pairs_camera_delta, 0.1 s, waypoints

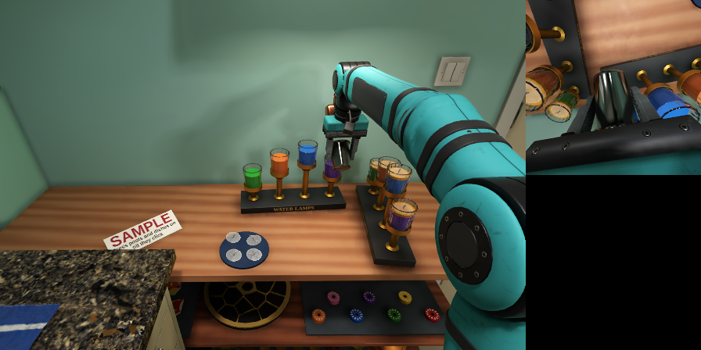R 225 -56 864, 2 80 59, -100 5 -4, 57. Base. Camera 609, -2 -85 -53

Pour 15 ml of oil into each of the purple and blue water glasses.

position x=+0 y=+0 z=+1 rotation rx=-4.2 ry=+0.2 rz=-0.2 grip=-5 | base forward=+1 left=+0 turn_left=+0.0
